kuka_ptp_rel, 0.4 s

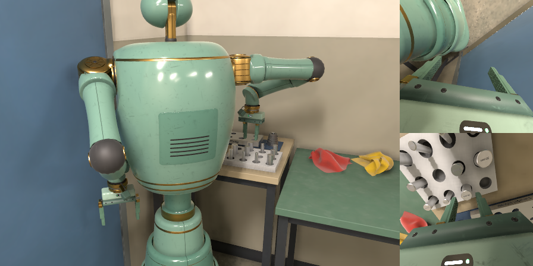R joints 86 94 -112 127 -131 78 -119, 274 -422 941, 0 0 -100, 72 70 0, 42. L joints -59 0 -8 130 15 -80 29, 33 205 775, 0 0 -100, 0 100 0, 110. Torso joints 407. Base. Camera -1053 256 1448, 90 -29 -31, -31 -95 0

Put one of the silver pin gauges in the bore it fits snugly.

R: PTP_REL {A1 -2.66, A2 -2.40, A3 -2.08, A4 -2.43, A5 -0.64, A6 -5.33, A7 3.25}
